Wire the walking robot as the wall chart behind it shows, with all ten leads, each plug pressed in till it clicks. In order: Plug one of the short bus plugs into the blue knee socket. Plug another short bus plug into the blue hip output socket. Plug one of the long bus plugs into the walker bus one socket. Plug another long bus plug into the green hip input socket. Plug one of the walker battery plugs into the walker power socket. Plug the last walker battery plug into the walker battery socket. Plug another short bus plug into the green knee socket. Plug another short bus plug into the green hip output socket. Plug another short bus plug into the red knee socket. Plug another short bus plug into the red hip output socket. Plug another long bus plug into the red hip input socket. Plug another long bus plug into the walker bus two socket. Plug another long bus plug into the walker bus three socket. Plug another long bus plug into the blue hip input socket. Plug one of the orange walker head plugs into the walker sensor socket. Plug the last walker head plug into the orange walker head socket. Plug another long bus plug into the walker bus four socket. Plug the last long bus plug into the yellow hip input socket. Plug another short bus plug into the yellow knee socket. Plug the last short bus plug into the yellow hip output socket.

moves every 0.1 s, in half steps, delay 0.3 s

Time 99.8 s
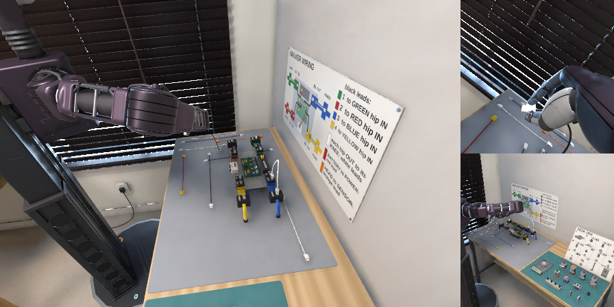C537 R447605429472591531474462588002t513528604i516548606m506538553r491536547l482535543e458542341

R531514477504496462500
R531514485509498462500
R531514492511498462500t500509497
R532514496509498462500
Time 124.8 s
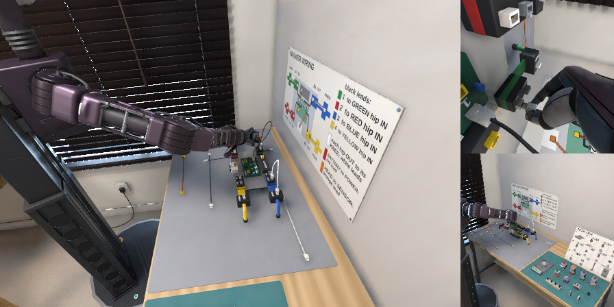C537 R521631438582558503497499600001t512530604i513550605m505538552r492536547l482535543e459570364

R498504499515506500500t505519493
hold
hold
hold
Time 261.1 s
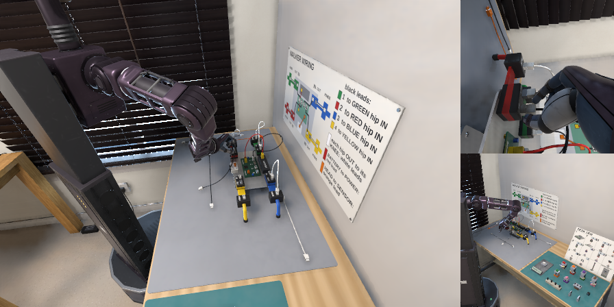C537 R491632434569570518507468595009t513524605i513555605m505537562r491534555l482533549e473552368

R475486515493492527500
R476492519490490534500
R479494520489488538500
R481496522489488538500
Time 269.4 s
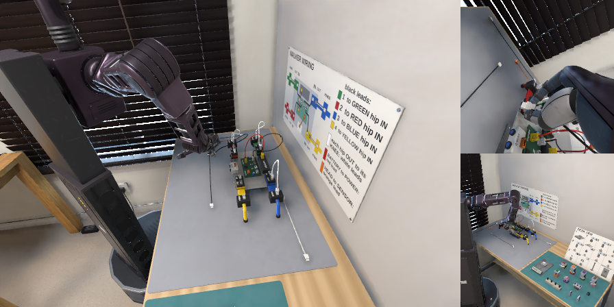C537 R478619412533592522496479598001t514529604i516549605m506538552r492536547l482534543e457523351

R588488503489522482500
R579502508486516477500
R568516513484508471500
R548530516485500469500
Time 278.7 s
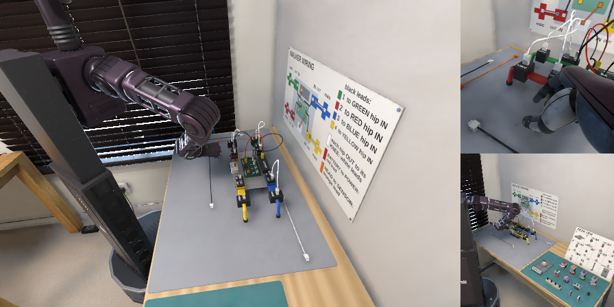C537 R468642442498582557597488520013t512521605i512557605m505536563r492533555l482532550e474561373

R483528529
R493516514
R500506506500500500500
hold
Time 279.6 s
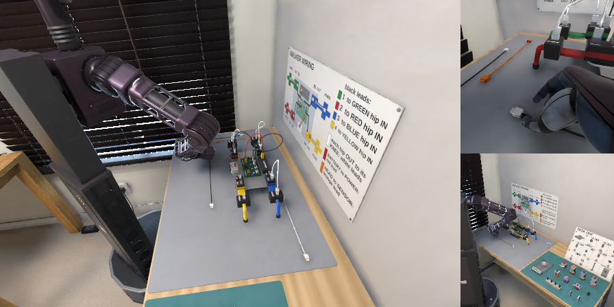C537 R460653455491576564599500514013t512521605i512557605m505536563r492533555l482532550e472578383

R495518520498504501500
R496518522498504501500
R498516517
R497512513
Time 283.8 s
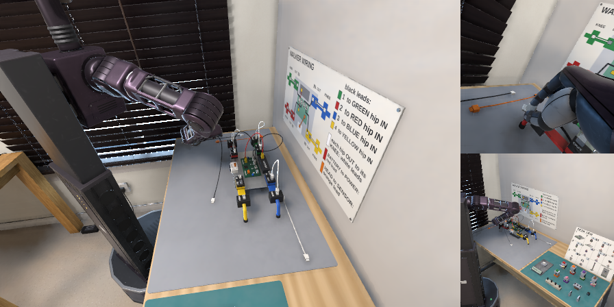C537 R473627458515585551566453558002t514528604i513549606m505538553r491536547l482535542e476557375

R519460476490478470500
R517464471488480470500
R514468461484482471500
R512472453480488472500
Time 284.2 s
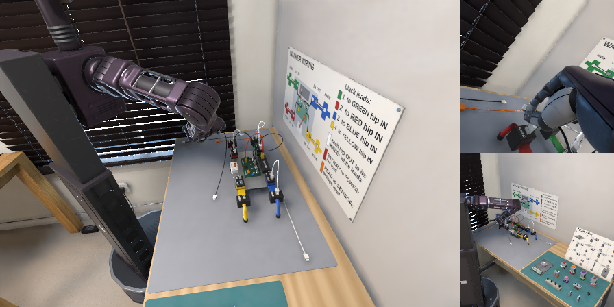C537 R478620455522584550548446570002t514528604i513549606m505538553r491536547l482535542e474550370

R510478445476492473500e474450466
R509484440474496474500e473452468
R507490434474498474500e474454474
R509498431472498474500e475460478
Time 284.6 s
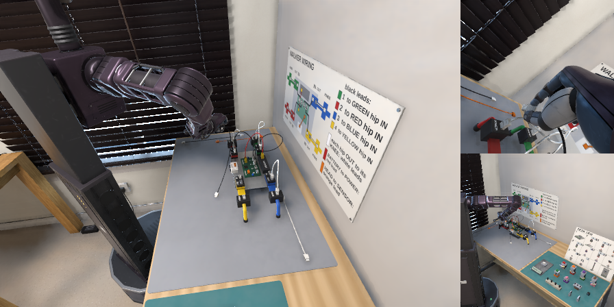C537 R481613446534583544527447580002t514528604i513549606m505538553r491536547l482535542e471540364

R511506433472498474500e481468484
R512512430472498474500
R512520428475498476500
R516526429473498478500
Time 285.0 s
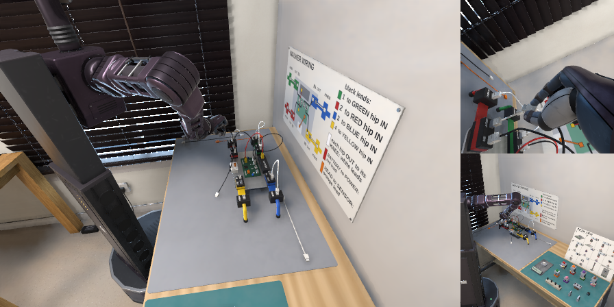C537 R484611433548582530516458589002t514528604i513549606m505538553r491536547l482535542e466531358

R524532434473496478500
R534536443473494478500t500510497
R545540459474490480500
R556540479477488483500
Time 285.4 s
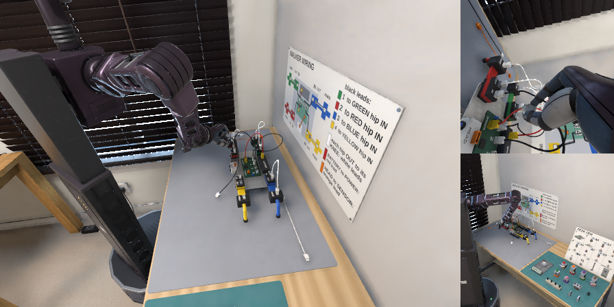C537 R488615416563576514508475597002t514528604i513549606m505538553r491536547l482535542e464527357

R562538498482488488500t500512496i502487495
R559534511489488490500t500514495i502485494
R552528517492490494500t501516494i503483493
R544526517495492495500t501518493i503482492
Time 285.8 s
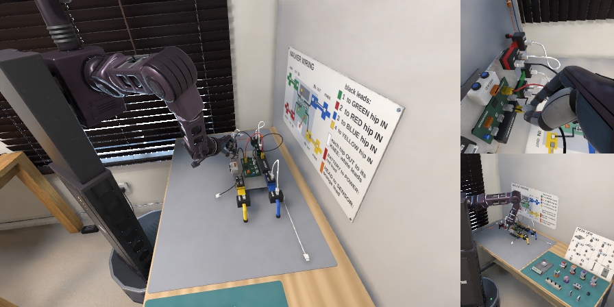C537 R496622408571570508499489599002t513528604i513549606m505538553r491536547l482535542e466530358

R535526513495494495500t502520492i504480491
R526526512497494495500t502517493i501481492
R519526509t505510497i496488495
R512526507498498499500t507508498i500490497
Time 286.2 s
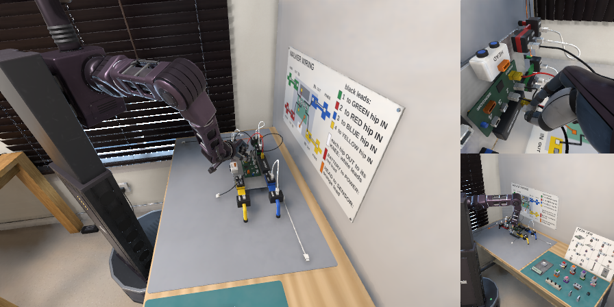C537 R509629411574566510491496599001t512529604i519548606m505538553r491536547l482535542e470538362

R505520503
Rt502510497
Rt500510497
R499498502
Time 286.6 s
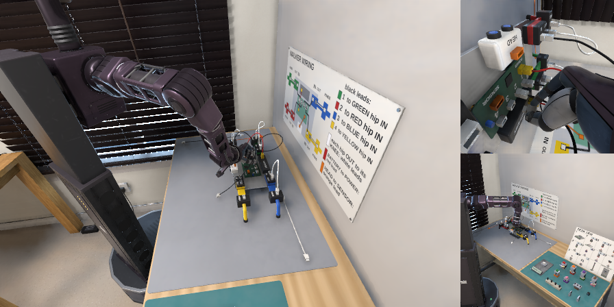C537 R512634412575565510488498599002t513528604i513549606m505538553r491536547l482535542e471542364

hold
hold
hold
hold
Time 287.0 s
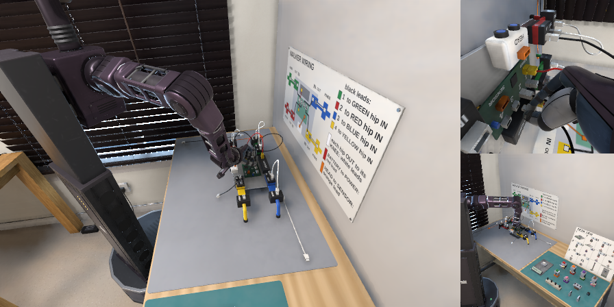C537 R513635412575565510488498599002t514528604i513549606m505538553r491536547l482535542e472543365

hold
hold
hold
hold
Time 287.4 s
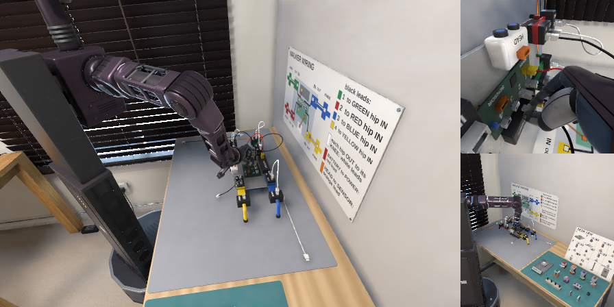C537 R513635412575565510488498599002t514528604i513549606m505538553r491536547l482535542e472543365

hold
hold
Rt499510497
hold
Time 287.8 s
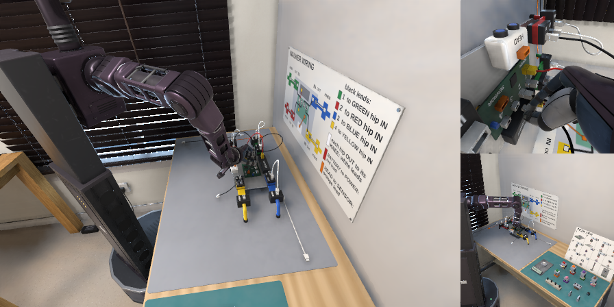C537 R513635412575565510488498599002t514528604i513549606m505538553r491536547l482535542e472543365

hold
hold
hold
hold
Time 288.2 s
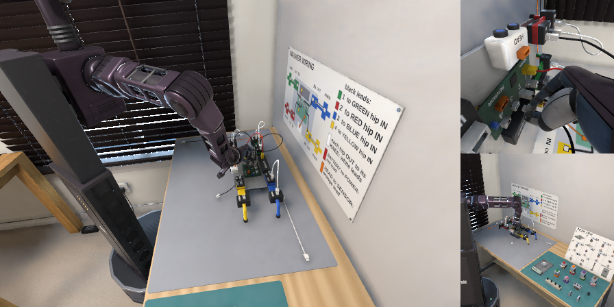C537 R513635412575565510488498599002t513528604i513549606m505538553r491536547l482535542e472543365

hold
hold
hold
hold
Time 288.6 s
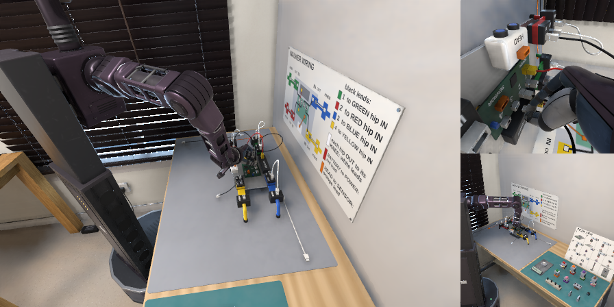C537 R513635412575565510488498599002t513528604i513549606m505538553r491536547l482535542e472543365

hold
R501504502502498501500
R501506502
R500508500502498501500
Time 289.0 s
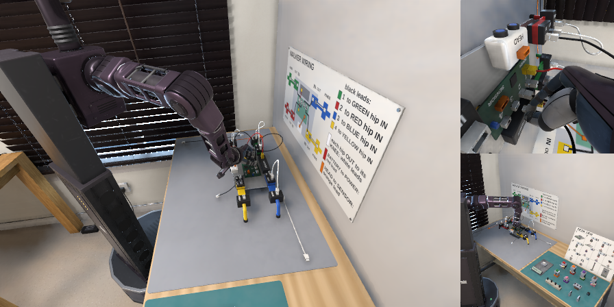C537 R513635412575565510488498599002t513528604i513549606m505538553r491536547l482535542e472543365

R498508501
R499504502
hold
hold
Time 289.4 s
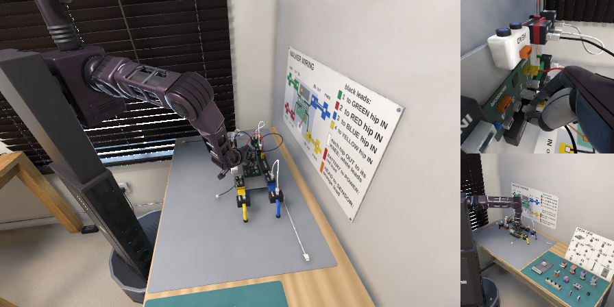C537 R513637412575565512487496599002t513528604i513549606m505538553r491536547l482535542e472545365

hold
R499500502
R501502502502500501500t502509497
R501506502506502500500
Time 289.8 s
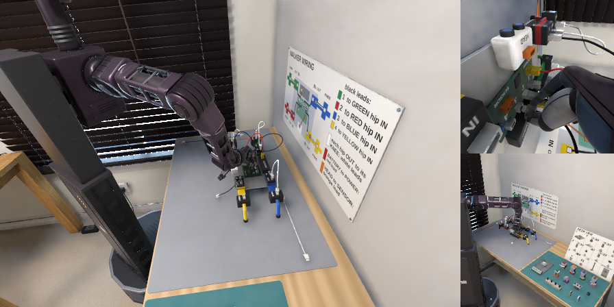C537 R513637412575565512487496599002t513528604i513549606m505538553r491536547l482535542e472545365

R498508501511504501500
R498508501515508502500
R498508501519510503500t502511497i502488495
Rt502513496i502486494
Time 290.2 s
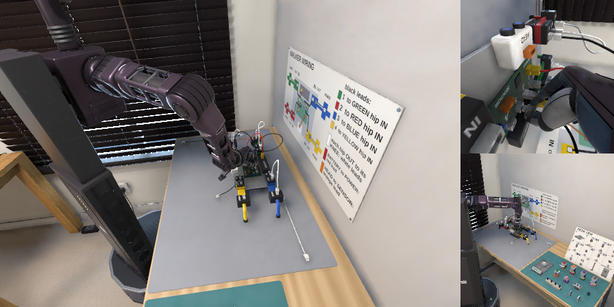C537 R513637412575565513487494599002t513528604i513549606m505538553r491536547l482535542e472545366

R499506502507502502500t503515496i503484494
R501504502t504517494i503483493
Rt504519493i503481492
Rt505520492i503478490
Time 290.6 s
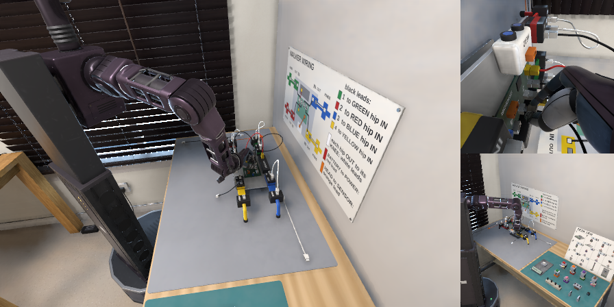C537 R513638412574565517493483598002t512528604i513548606m505538553r491536547l482535542e473548367

hold
hold
Ri504479490
hold
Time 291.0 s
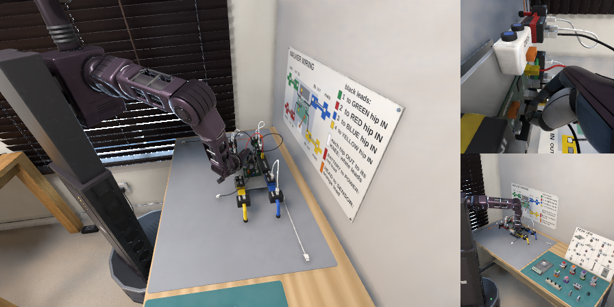C537 R513639412574565517493482598001t512529604i513548606m505538553r491536547l482535542e473549367

R501504502502502501500
R501506502511506501500
R501508502518510504500
R499510502524512504500
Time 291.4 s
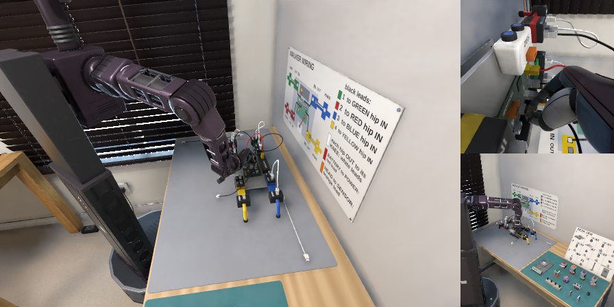C537 R513639412574565517493482598001t512529604i513548606m505538553r491536547l482535542e473549367

R499514502524510504500t507520492i504479491
R501514502519508503500
R501514502511506503500
hold
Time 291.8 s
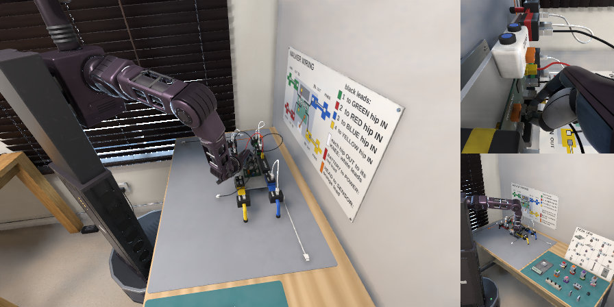C537 R513639412574564520499471596001t511529604i513548605m505538553r491536547l482535542e473552368

hold
hold
R501502504t510518493
R501498502t508514495i503483493
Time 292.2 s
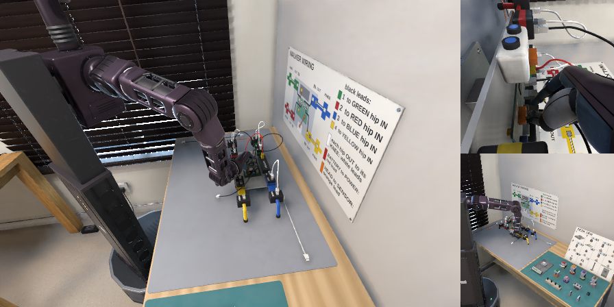C537 R513640412574563523503462592001t510530603i513549606m505538553r491536547l482535542e473555369

R501498502t503505499i501494498
Rt499499500i500501500
Rt499497500i500503500
Rt499495500i499505500
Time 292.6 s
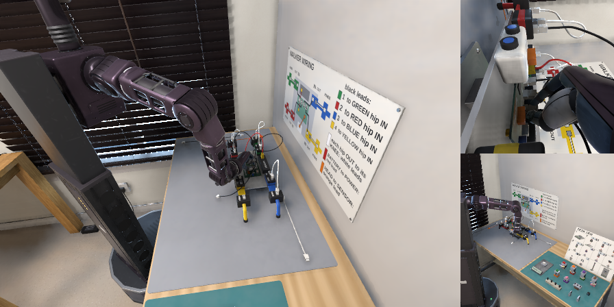C537 R513640412574563523503462593001t511530603i513549606m505538553r491536547l482535542e473554369

Rt501494500i499505499m500499504r500500503l500499503
Rt502497500r500499503
Rt503498501i500502499m500499506r500498506l501498505
Rt503497502i500501500m500500504r500499504l500499502
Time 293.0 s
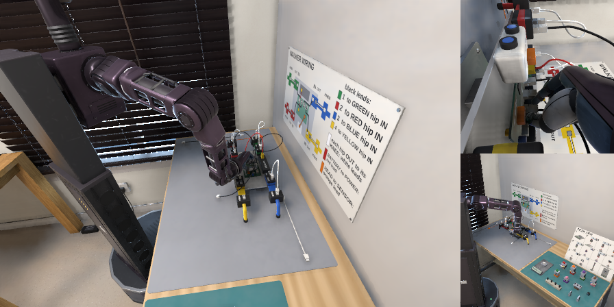C537 R513640412574563523504462593006t509526604i513553606m505538553r491536547l482535542e473554369

Rt503497501m500501503l500500501
Rt503497501m500501503r500500502l500500501
Rt502496501m500500502
Rm500500502r500500502
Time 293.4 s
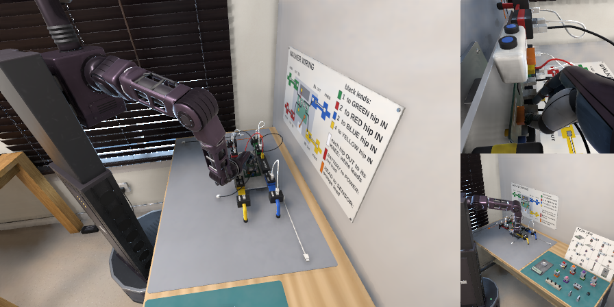C537 R513640412574563523503462593007t512526604i513555605m505536559r492534553l482533547e473554369

Rt500496501l500500501
R498498501l500500501
R494492500t499496501
R484484496501500502500l501500501
R473476491501502504500
R463474485499504511500t499499499i500501500
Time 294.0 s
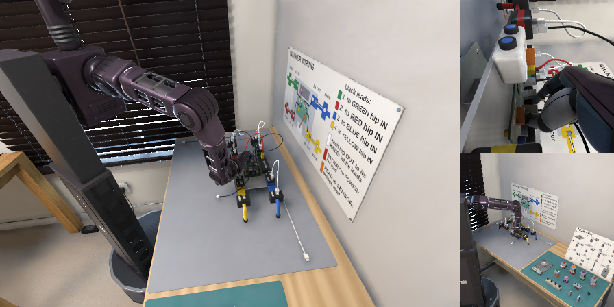C537 R513639412574563523504462593008t514525605i513555605m505537562r492534555l482533549e473554369

R455474479496508518500t499500499
R450476474495512526500i500501500
R447476471494514533500
R446478469493516537500
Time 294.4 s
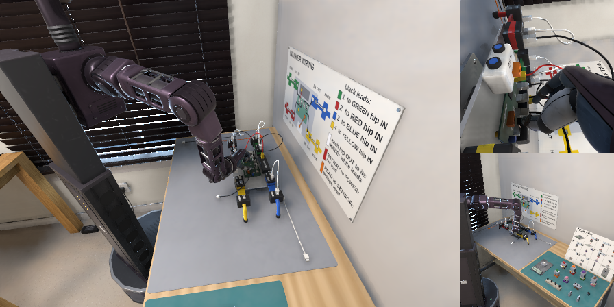C537 R506635409570569520509464593012t513521605i513556605m505537562r492534556l482533550e472546365

R446480469493516537500e477444475
R450486468493514535500e478448479
R454494469493514537500
R463508471493516537500
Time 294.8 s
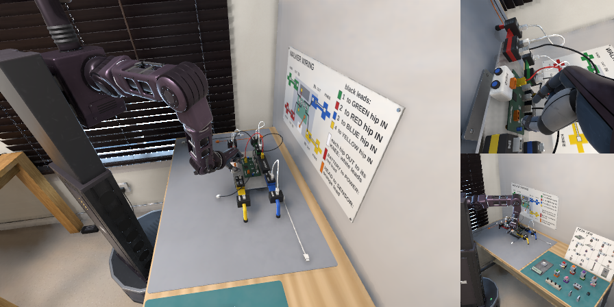C537 R495631402553584510527472592013t513521605i513557605m505537562r492534556l482533550e468534361

R471520470493516537500
R476528473493516537500
R479530475493516537500
R480530480493516537500
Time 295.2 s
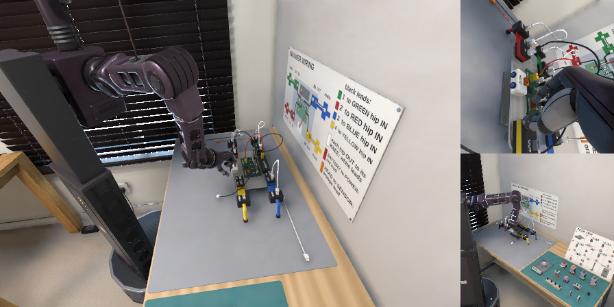C537 R487631396534594502541484590013t513521605i513557605m505537562r492534556l482533550e466529359

R484528488493514535500
R486528495493514535500
R487530497492514533500
R487532499493512527500
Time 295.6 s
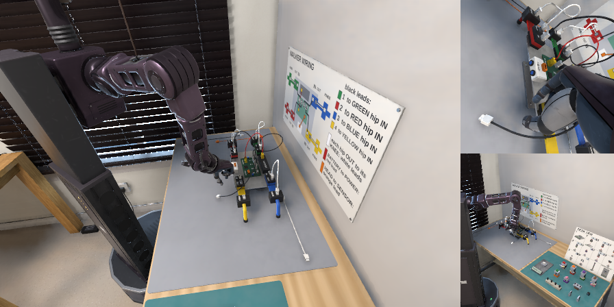C537 R481638390505600495553502584013t513521605i513557605m505537562r492534556l482533550e467529360

R488536501497508519500
R490534501499504511500
R492526502499502504500
R494514502
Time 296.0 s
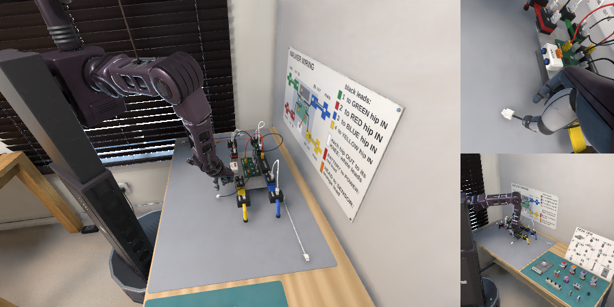C537 R478645389485598491558516580013t513521605i513557605m505537562r492534556l482533550e468533361

R497506503
hold
R499500502
hold
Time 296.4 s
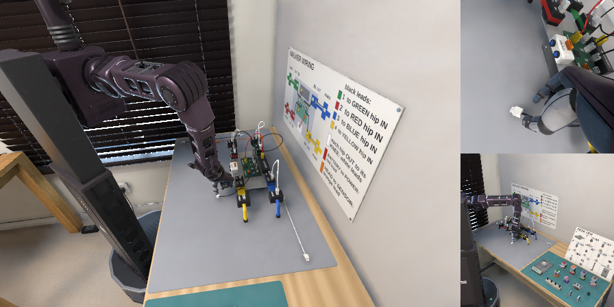C537 R477649389483598491559518579013t513521605i513557605m505537562r492534556l482533550e469537362

hold
R497504503498500501500
R497512503499502502500
R494520502499504502500
R492526502
R492526502498502501500
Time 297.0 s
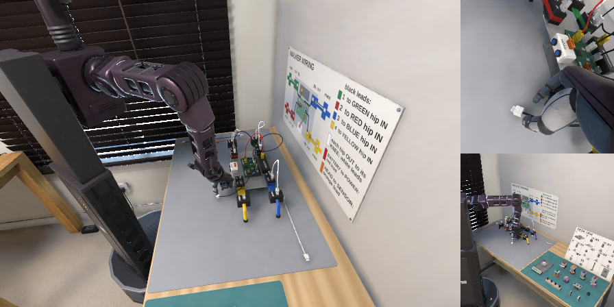C537 R477650389482598490559518579013t513521605i513557605m505537562r492534556l482533550e470537362

R492522502
R494516500
R494510500
hold
